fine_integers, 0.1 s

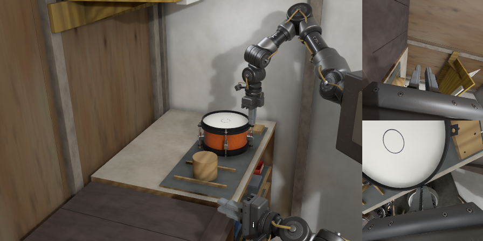R 207 -594 146, 0 0 -100, -85 -52 1, 4. L 618 -36 190, 51 -86 -2, 1 -1 100, 14. Camera 1016 765 821, -31 -87 -39, -94 35 -3
20715,-59383,14563,27360,-15348,-38,428,61793,-3621,18961,15467,4214,4126,1356

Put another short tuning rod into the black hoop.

20771,-59316,14740,27368,-15348,-35,1628,61814,-3560,18942,15461,4217,4125,1356
